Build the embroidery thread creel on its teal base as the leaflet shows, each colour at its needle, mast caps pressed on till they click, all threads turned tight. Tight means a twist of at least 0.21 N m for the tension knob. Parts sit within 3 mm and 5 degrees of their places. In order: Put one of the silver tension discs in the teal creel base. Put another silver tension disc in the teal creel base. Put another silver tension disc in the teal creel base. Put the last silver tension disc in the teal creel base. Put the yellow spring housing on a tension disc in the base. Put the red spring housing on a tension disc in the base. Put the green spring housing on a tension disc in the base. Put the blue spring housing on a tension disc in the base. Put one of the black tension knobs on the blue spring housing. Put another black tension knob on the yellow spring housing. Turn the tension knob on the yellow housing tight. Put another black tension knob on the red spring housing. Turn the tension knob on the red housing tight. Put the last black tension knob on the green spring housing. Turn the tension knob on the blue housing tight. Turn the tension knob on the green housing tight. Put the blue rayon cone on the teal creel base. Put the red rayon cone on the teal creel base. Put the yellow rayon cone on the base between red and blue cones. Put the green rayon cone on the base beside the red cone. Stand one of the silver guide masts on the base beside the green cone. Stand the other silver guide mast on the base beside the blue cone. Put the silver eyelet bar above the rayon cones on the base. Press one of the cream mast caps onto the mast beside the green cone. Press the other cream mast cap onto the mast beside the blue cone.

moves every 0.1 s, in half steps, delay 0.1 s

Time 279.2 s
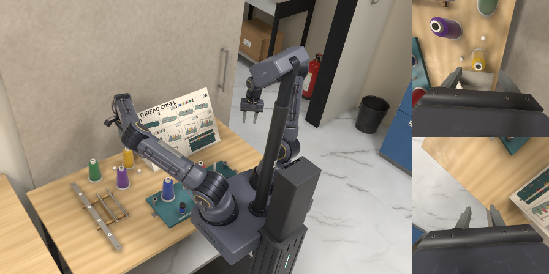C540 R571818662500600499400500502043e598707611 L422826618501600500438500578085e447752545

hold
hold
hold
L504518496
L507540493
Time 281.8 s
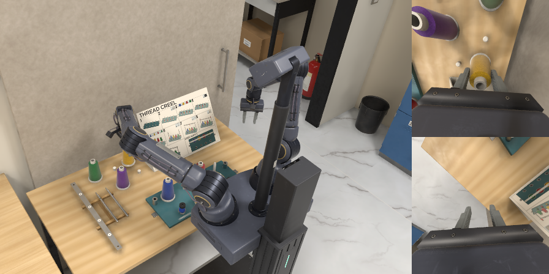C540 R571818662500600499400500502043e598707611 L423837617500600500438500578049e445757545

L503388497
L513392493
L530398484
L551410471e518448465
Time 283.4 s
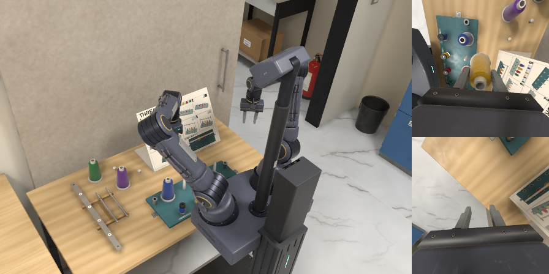C540 R571818662500600499400500502043e598707611 L479798588499600500438500578049e469716514

L561570467
L541568479
L523554489
L510536493e480516520
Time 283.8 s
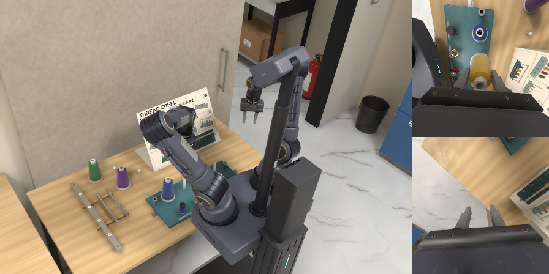C540 R571819662500600499400500502043e598707611 L492812581500600499438500578049e469716516

L504524496
L503516497
L501508499
L501504499
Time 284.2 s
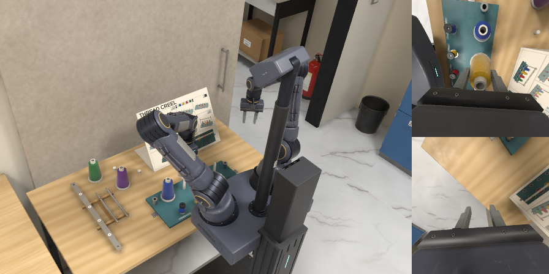C540 R571819662500600499400500502043e598707611 L493818580500600499438500578049e466718519

hold
hold
hold
L501508496
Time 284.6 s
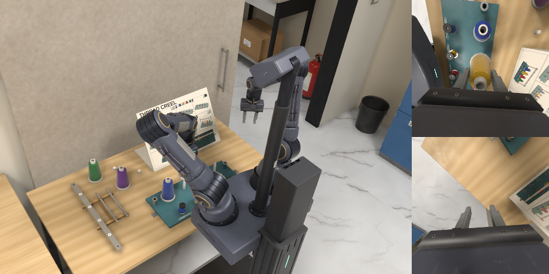C540 R571818662500600499400500502043e598707611 L493819580500600499438500578049e466719520

L501518493
L501524493
L501524496
L501524499
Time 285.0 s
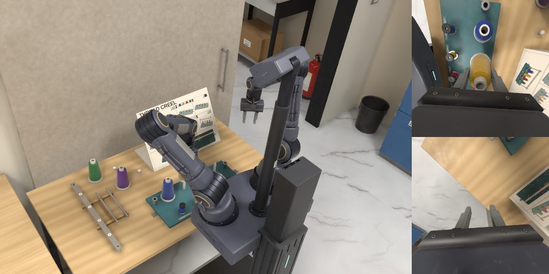C540 R571818662500600499400500502043e598707611 L493823580500600500438500578049e465720521

L501522499
L501514499
hold
hold
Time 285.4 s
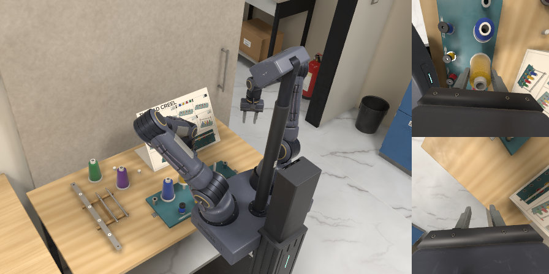C540 R571819662500600499400500502043e598707611 L493827580500600500438500578049e463722525

hold
L500512497
L500528497
L501538499
L501538499
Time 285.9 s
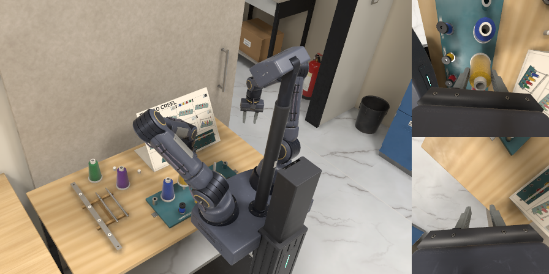C540 R571818662500600499400500502043e598707611 L493831579500600499438500578049e461724528

L501538499
L501538499
L501526499
L500516497503500500515
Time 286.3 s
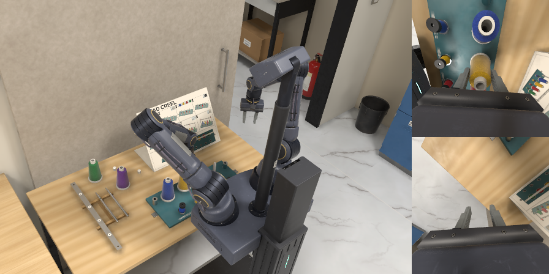C540 R571818662500600499400500502043e598707611 L493839580500600499438500578049e459728533

hold
L500502497500500500500
hold
L501500499
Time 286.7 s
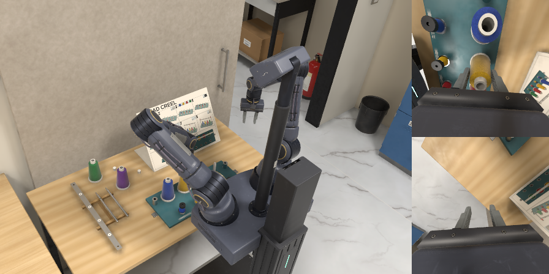C540 R571818662500600499400500502043e598707611 L493841580500600500438500578056e459729534

hold
hold
hold
L500472497e503490480
L499444499500498500521e511474458
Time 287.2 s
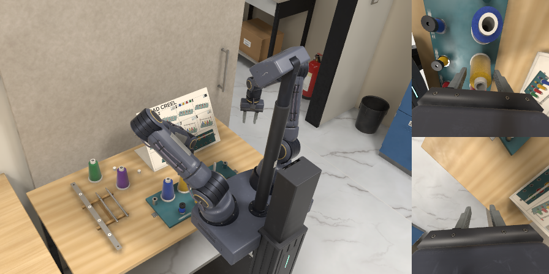C540 R571819662500600499400500502043e598707611 L493841580500600500438500578064e459729534

L490422499501490499500e524462439
L479414502501482499500e529460431
L452424506503472497500
L429450509504466496500
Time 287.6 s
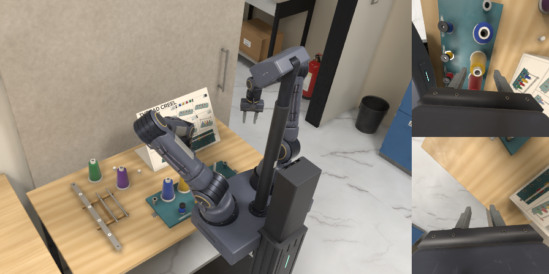C540 R571819662500600499400500502043e598707611 L490824580501600501431500572068e463721522

L414466510504464496500
L407476509504462496500
L407482509506462497500
L408486510506462497500
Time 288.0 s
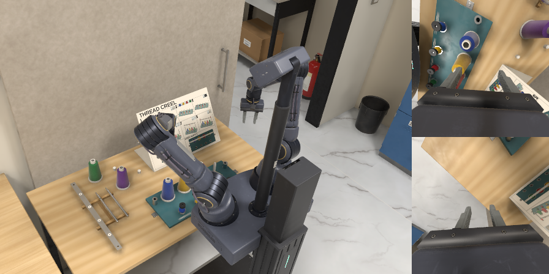C540 R571819662500600499400500502043e598707611 L471817582504600505414500550085e465719512

L408490510506462500500
L408494510506462500500
L405494510506462500500
L404496509506462500500
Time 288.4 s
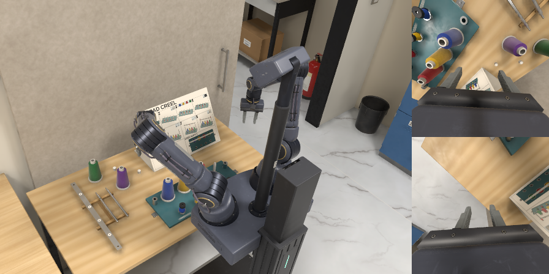C540 R571818662500600499400500502043e598707611 L451815585503599510403500524085e463721511

L405498510506462500500
L405500510506462500500e470528507
L405502510507462501500
L408504510507464501500
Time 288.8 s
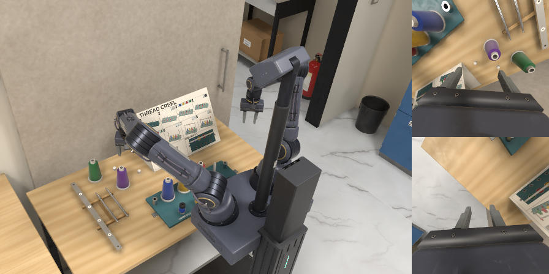C540 R571818662500600499400500502043e598707611 L430815588500599514400501496085e458726512

L407504512506464503500
L402508510506462503500
L405512510507462504500
L408516510507462504500
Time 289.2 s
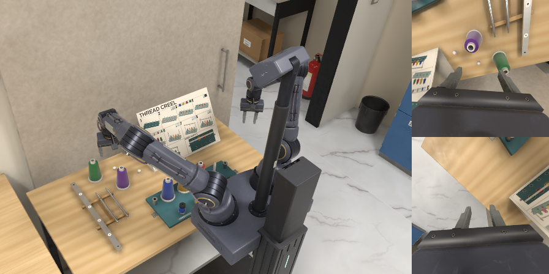C540 R571818662500600499400500502043e598707611 L409817590495598518405500469085e452732516

L410524509507462504500
L417534507504464504500
L443534506504472504500
L470530504503480503500
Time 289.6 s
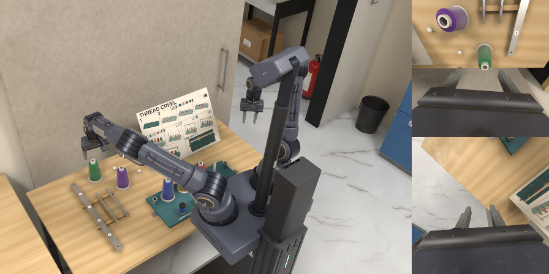C540 R571818662500600499400500502043e598707611 L391823592487597519417500445085e447741522

L486520500503488503500
L493512501501494501500
L497506500501496501500
L500502500
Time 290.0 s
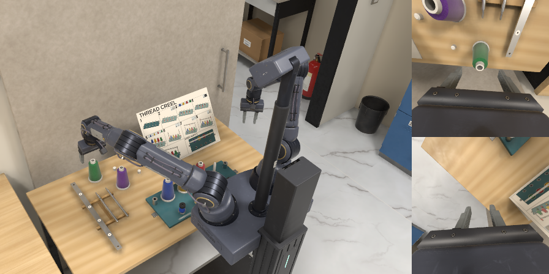C540 R571818662500600499400500502043e598707611 L387828593485597519422500438085e445745525

hold
hold
L501518501
L501540504497500500500
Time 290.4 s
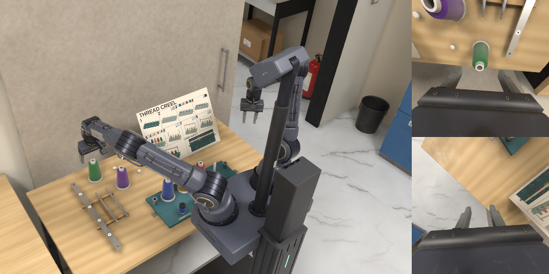C540 R571818662500600499400500502043e598707611 L387828593484597520422500437085e445745525

L501550504e487532510
L501548501
L503548497
L503542497
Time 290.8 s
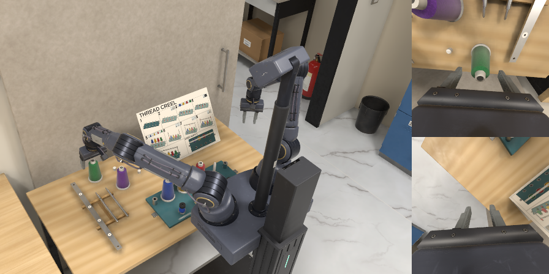C540 R571818662500600499400500502043e598707611 L387839593485597518422500437085e443750527

L503526500
hold
hold
hold
hold
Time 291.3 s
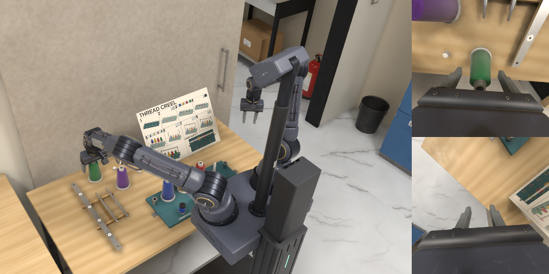C540 R571818662500600499400500502043e598707611 L387844593485597519422500437085e442753528

L501498499500500500460
L501498499500500500460
L501498499500500500460
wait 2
L501498499500500500460
L501498499500500500472
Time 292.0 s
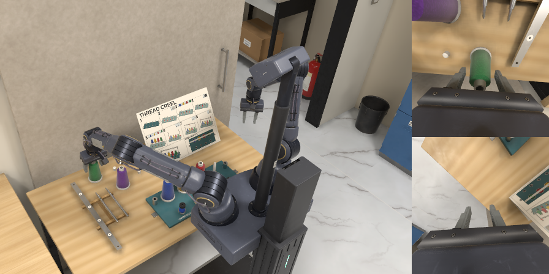C540 R571818662500600499400500502043e598707611 L387844593485597518422500437061e442753528

hold
hold
hold
L501494499
L503474500
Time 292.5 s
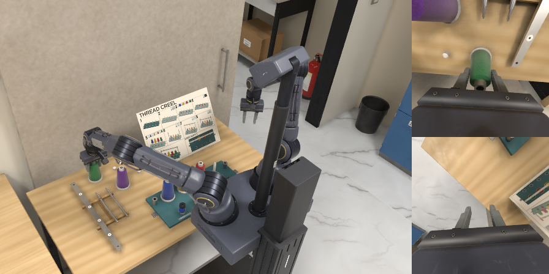C540 R571818662500600499400500502043e598707611 L387844593485597518422500437049e441753528

L506446500
L514420500
L527404501
L544400504
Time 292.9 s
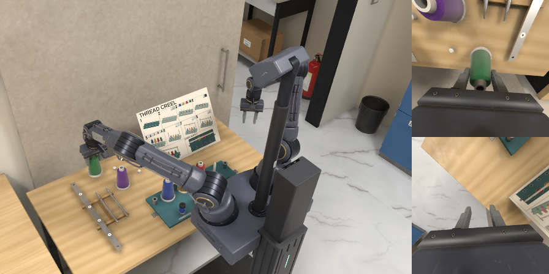C540 R571818662500600499400500502043e598707611 L389832593485597518422500437049e444748526

L558406507
L572418507
L582430508e538446479
L589438509
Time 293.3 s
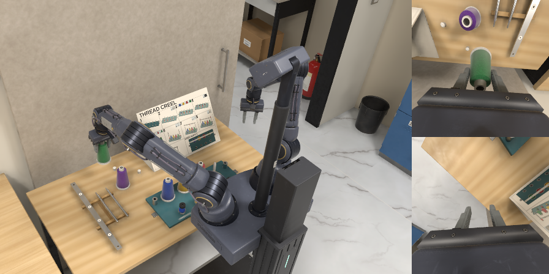C540 R571818662500600499400500502043e598707611 L402813595484597518422499437049e452733523

L592446509501502499500
L598452509
L600458509
L605464511500500500500
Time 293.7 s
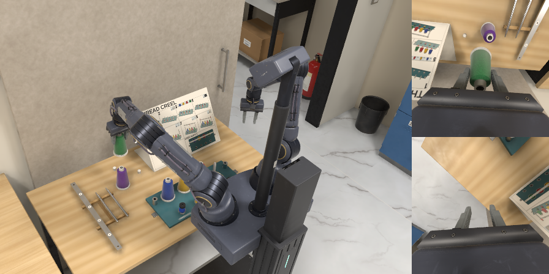C540 R571818662500600499400500502043e598707611 L422802597485597519422500438049e461723518

L603468509
L605470511
L605472511
L606478509
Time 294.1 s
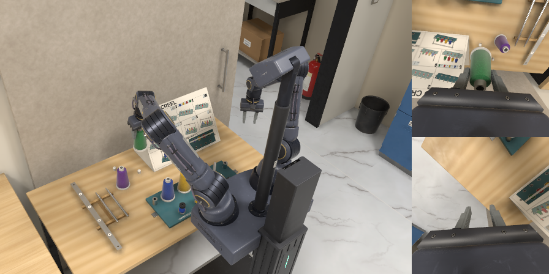C540 R571818662500600499400500502043e598707611 L444795600484597519422500438049e471715516

L606480509
L608482511
L606484509e516492507
L608488511e511496511
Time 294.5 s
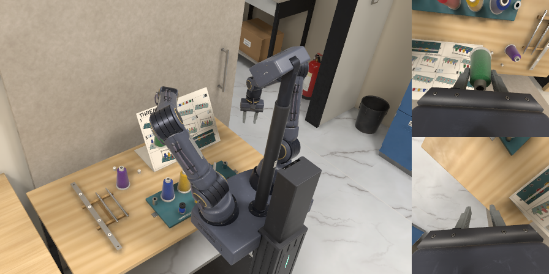C540 R571818662500600499400500502043e598707611 L467792602484597519422500438049e478711516

L606490509
L610494511
L610496511
L609502509501500499500
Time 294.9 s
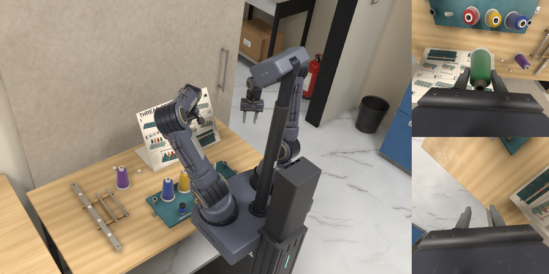C540 R571818662500600499400500502043e598707611 L490790605484597519422500438049e481709520

L606508509
L608514511
L600522509
L595538507
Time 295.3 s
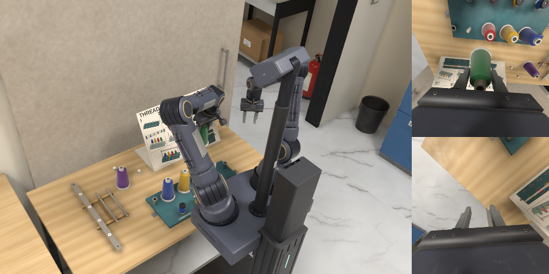C540 R571819662500600499400500502043e598707611 L515794607485597519422500438049e486709534

L582556505e520516573
L555576504
L527586501
L508570497
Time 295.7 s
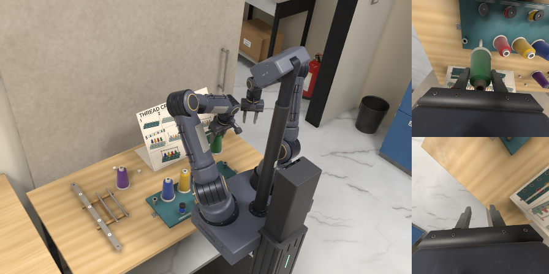C540 R571819662500600499400500502043e598707611 L527806609484597519422500438049e489712545

L503548497
L500528497
L500518497
L500512497
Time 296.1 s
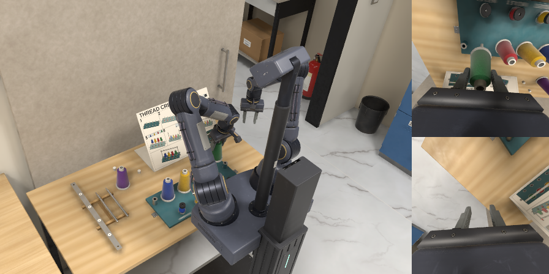C540 R571819662500600499400500502043e598707611 L528817609485597520422500438049e491715552

L500506497
L500502497
L499500496
hold
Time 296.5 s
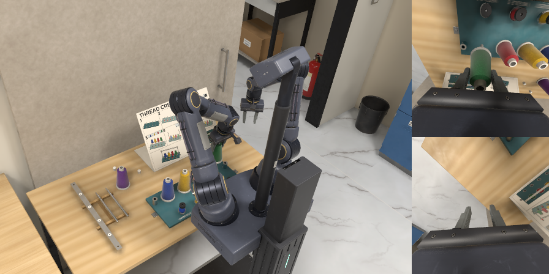C540 R571819662500600499400500502043e598707611 L528818609485597520422500438049e491716553

hold
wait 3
L499498499
hold
hold
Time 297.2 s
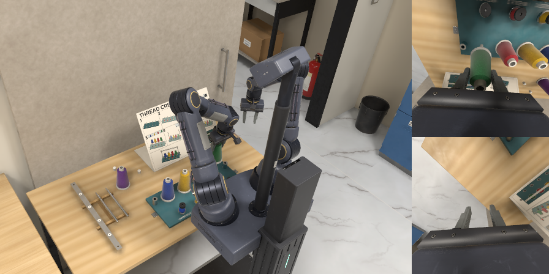C540 R571819662500600499400500502043e598707611 L528818609485597520422500438049e491716553

hold
L500508494
L500518492
L500524494
L500522497
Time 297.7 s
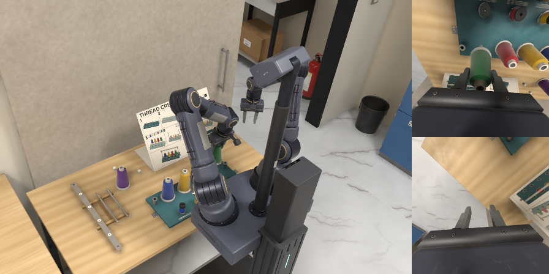C540 R571819662500600499400500502043e598707611 L528820608485597519422500438049e491716554

L500524497
L501522496
L500514497e497510514
hold
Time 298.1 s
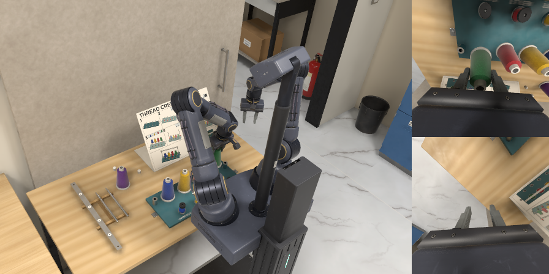C540 R571819662500600499400500502043e598707611 L528826608485597520422500438049e492718558

L500498497
hold
L500500497
L500512497
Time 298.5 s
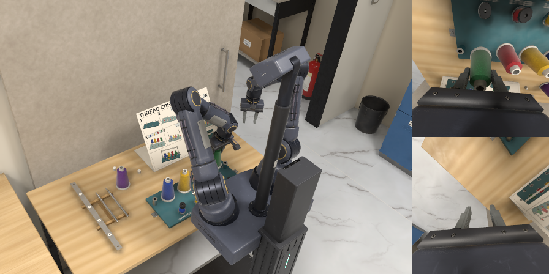C540 R571819662500600499400500502043e598707611 L528826608485597520422500438049e492718558

L500528497
L500536497
L500540497
L500540497
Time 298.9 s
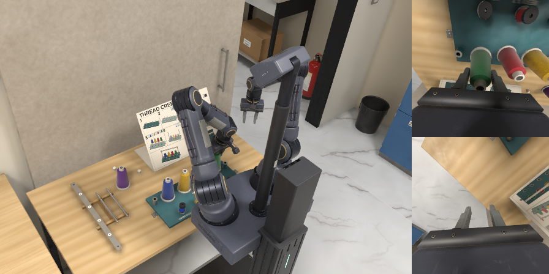C540 R571819662500600499400500502043e598707611 L528833608485597520422500438049e493720562

L500536497
L500526497
L500516497500500500516
hold
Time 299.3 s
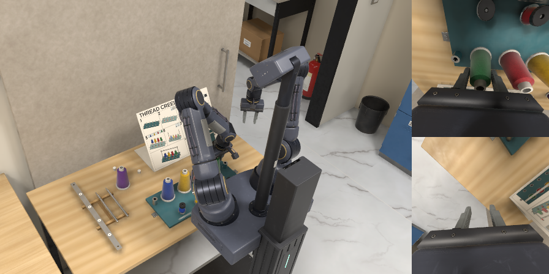C540 R571819662500600499400500502043e598707611 L528840608485597519422500438049e495723567

L500500497
hold
hold
hold
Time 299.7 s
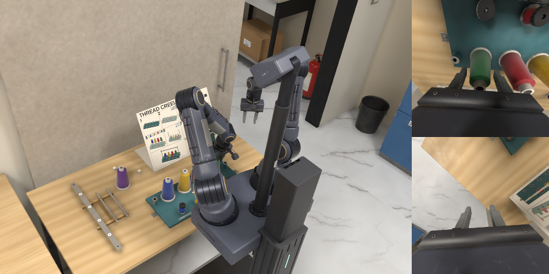C540 R571819662500600499400500502043e598707611 L528841608485597519422500438065e495724568

hold
hold
R501478499 L500472497
R503456500 L497444497500500500476
R508432503 L486420492499500499500e463470441
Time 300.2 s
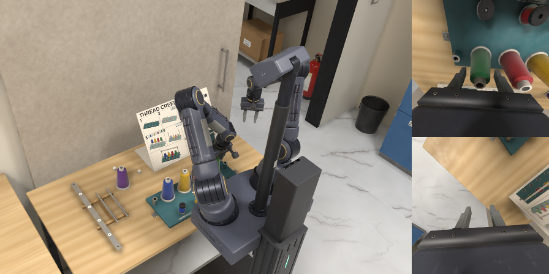C540 R571816663500600499400500502043e599707610 L528837608485597519422500438065e495723566

R516418507 L467412482494500494500
R527414515 L439432468490500493500
R537420522 L415458458487500490500
R551434531 L404478452487500490500
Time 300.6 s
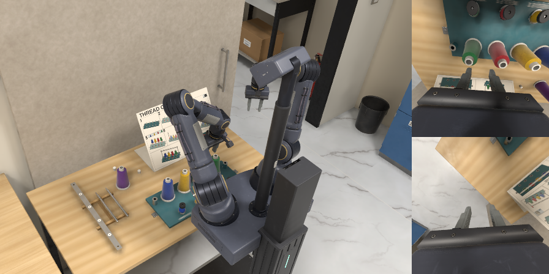C540 R576799665500600500400500502043e607705604 L518821603489598515422500438041e485717551

R557452534501500499500 L399488451487500490500
R548482528 L398492450487500490500
R530510518 L399496448487500490500e462506434
R514514508 L397500448486500492500e463510441
